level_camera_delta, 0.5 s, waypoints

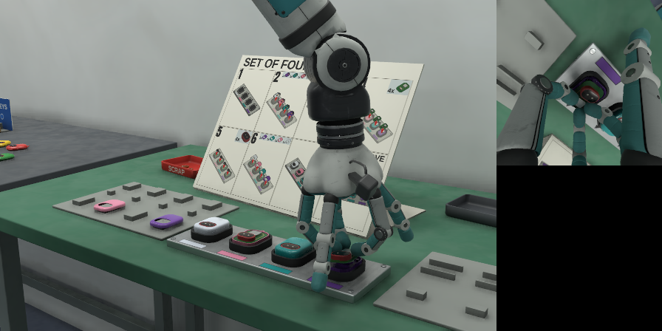R 131 303 726, 9 100 0, -68 6 73, 14, tips 0 -15 132, 98 -32 141, 9 12 133, -8 12 133, -93 -31 143. Base. Camera 1138, 0 24 97, 100 1 0

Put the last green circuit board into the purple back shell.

R499506501503505501486t500503497i504499497m497496497r502498498l500500500 B500500500
